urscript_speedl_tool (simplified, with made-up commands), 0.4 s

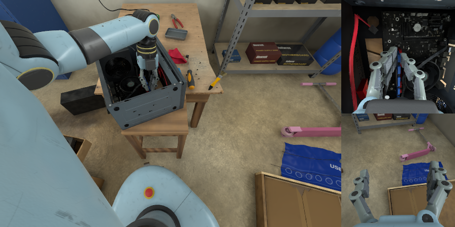R 505 365 64, 43 52 74, 90 -21 -38, 104. L -89 457 394, -5 96 -26, -92 -15 -36, 6. Camera 980, 0 86 51, 100 0 0

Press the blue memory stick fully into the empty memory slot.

right: speedl(in_tool([0.000, 0.000, 0.000, 0.00, 0.00, 0.00]), a=5)
right: rq_move(0)
left: speedl(in_tool([-0.007, -0.004, 0.023, -0.01, 0.02, 0.00]), a=5)
left: rq_move(243)
